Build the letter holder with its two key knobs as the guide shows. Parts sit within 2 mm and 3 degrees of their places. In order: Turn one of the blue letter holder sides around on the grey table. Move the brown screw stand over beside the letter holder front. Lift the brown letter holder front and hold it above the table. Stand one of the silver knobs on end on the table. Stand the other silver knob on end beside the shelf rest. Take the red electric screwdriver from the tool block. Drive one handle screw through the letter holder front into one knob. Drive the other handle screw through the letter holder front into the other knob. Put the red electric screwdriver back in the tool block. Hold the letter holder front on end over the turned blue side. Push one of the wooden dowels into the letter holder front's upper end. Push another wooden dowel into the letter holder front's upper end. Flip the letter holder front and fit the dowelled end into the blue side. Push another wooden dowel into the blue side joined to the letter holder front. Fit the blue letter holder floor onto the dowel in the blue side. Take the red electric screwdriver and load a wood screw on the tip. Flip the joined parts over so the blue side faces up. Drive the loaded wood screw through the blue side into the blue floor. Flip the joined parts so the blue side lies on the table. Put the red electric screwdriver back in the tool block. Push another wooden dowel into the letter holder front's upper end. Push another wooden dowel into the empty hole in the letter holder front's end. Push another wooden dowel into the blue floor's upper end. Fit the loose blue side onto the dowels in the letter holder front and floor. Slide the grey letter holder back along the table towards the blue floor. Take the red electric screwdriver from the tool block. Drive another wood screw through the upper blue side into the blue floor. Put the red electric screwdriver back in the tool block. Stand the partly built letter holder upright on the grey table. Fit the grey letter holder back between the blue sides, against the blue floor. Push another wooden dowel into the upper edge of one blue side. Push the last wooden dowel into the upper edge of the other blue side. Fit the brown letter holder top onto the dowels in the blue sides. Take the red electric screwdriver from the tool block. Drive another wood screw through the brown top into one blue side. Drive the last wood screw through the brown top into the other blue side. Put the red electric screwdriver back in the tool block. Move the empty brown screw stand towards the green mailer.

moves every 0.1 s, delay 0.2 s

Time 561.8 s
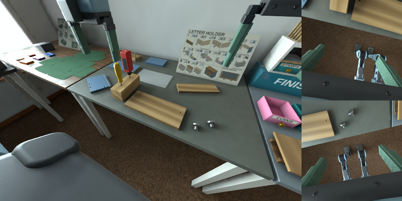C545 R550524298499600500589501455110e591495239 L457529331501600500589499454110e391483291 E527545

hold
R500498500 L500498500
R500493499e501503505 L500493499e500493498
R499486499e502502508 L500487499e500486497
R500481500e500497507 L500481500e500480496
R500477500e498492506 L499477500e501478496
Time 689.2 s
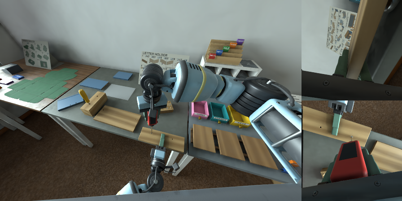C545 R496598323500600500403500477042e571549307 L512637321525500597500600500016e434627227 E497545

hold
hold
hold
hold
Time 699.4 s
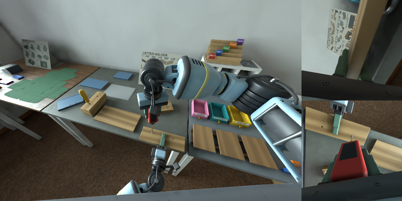C545 R497594323500600500403500477042e572547307 L513637322525499597499600501016e436627227 E497545

R500499500
hold
hold
hold
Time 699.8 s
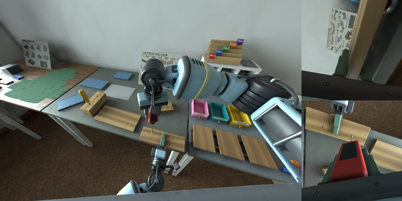C545 R497594323500600500403500477042e572547307 L513637322525499597499600501016e436627227 E497545

hold
hold
hold
hold
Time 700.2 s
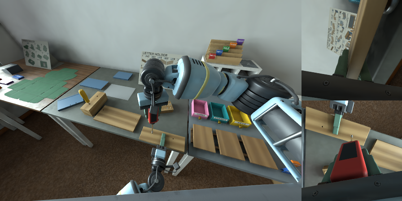C545 R497594323500600500403500477042e572547307 L513637322525499597499600501016e435627227 E497545

R500499499
R500500499
R500502500
R500505500
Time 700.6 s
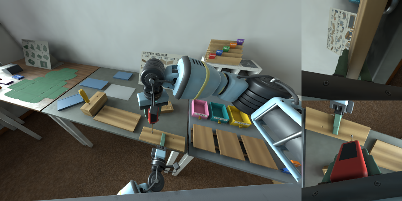C545 R497594323500600500403500477042e572547307 L513637322525499597499600501016e436627227 E497545

R500499500
R500499499
hold
hold
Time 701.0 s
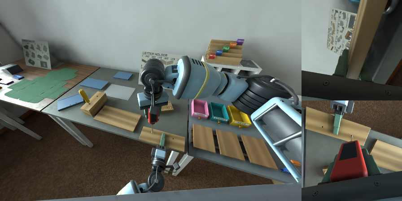C545 R497594323500600500403500477042e572547307 L513637322525499597499600501016e436627227 E497545

hold
hold
R500499500
R499498501
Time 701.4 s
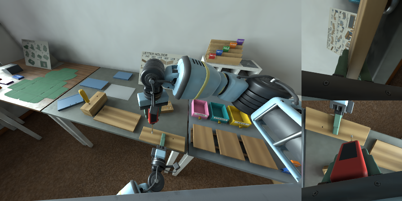C545 R497594323500600500403500477042e572547307 L513637322525499597499600501016e436627227 E497545

R499497501
R500499501
R500503501
R500505500
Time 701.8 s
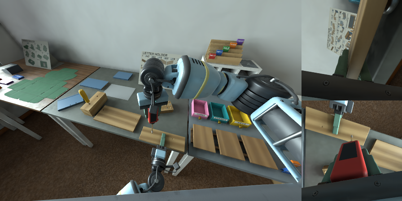C545 R497594323500600500403500477042e571547307 L513637322525499597499600501016e436627227 E497545

R500499500
hold
hold
hold
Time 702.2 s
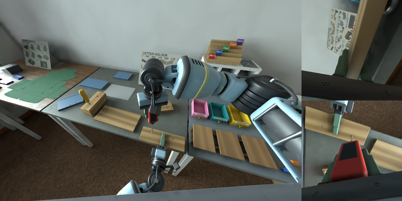C545 R497594323500600500403500477042e571547307 L513637322525499597499600501016e436627227 E497545

hold
hold
hold
R500498499
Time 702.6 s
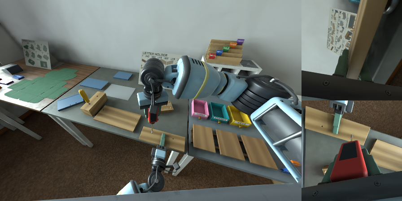C545 R497594323500600500403500477042e571547307 L513637322525499597499600501016e435627227 E497545

R499497498
R499499498
R499502499
R500504500
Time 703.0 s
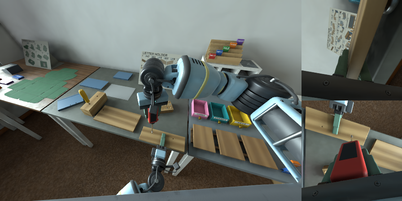C545 R497594323500600500403500477042e571547307 L513637322525499597499600501016e435627227 E497545

R500499500
hold
hold
hold
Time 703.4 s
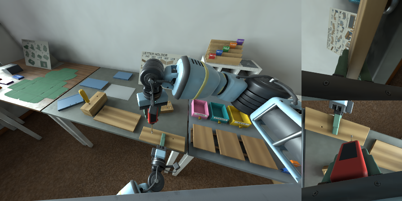C545 R497594323500600500403500477042e571548307 L513637322525499597499600501016e435627227 E497545

hold
hold
hold
R501498500
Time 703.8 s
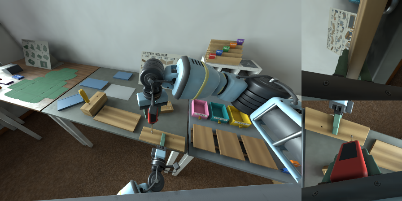C545 R497594323500600500403500477042e571548307 L513637322525499597499600501016e435627227 E497545

R501497500
R501498500
R501502500
R501504500
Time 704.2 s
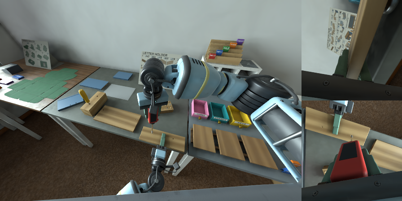C545 R497593323500600500403500477042e571547307 L513637322525499597499600501016e435627227 E497545

R500505500
R500505500
R500505499
R500505499
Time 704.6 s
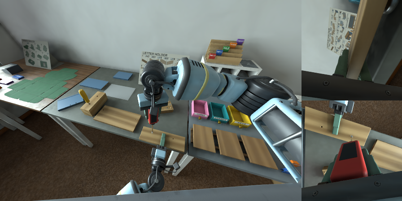C545 R497596323500600500403500477042e572548307 L513637322525499597499600501016e435627227 E497545

R500505500
R500505500 L500500500500500500500
R500504500
R500499500
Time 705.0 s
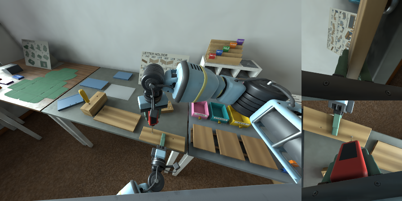C545 R497598323500600500403500477042e572550306 L513637322525499597499600501016e435627227 E497545

hold
hold
hold
hold
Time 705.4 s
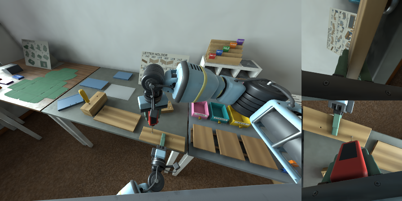C545 R497598323500600500403500477042e572550306 L513637322525499597500600501016e435627227 E497545

hold
hold
R500501500
R500504500
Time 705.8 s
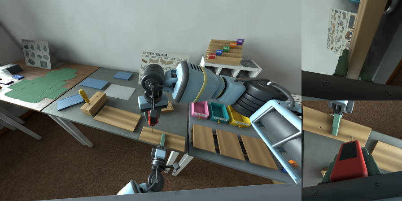C545 R497598323500600500403500477042e572550306 L513637322525499597499600501016e435627227 E497545

R501505500
R501506500
hold
hold
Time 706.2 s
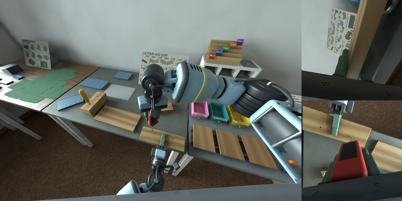C545 R497598323500600501403500477042e572550307 L513637322525499597499600501016e435627227 E497545

hold
hold
hold
hold
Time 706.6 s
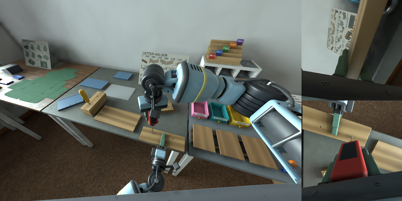C545 R497598323500600501403500477042e572550307 L513637322525499597500600501016e436627227 E497545

hold
hold
hold
R500506499
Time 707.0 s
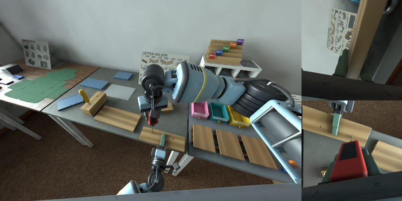C545 R497598323500600501403500477042e572550307 L513637322525499597499600501016e436627227 E497545

hold
hold
hold
hold
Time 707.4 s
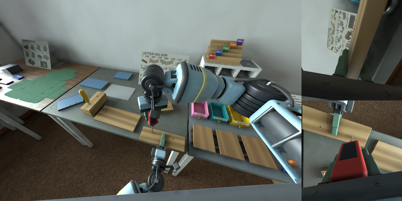C545 R497599323500600501403500477042e572550307 L513637322525499597499600501016e435627227 E497545

hold
hold
R501506499
hold
